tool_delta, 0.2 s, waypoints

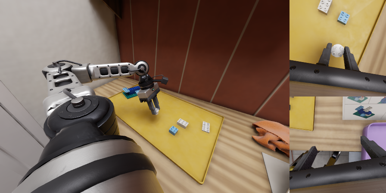R 297 171 -35, 13 94 32, 93 0 -38, 110. L 54 324 368, 34 91 -22, -53 0 -85, 30. Base. Head 62 34. Camera 418, 0 56 83, 100 0 0

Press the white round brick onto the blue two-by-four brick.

R500500500 L463469479509500482470 B500500500
